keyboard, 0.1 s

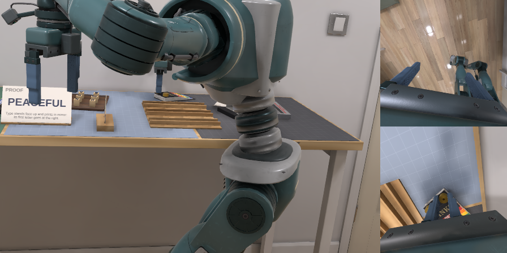R -89 408 1834, 0 100 0, -10 0 100, 20. L -240 220 900, 0 100 0, 34 0 94, 110. Base. Camera 1264, 2 29 96, 100 -8 0

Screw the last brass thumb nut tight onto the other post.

R> d1 e5 x20
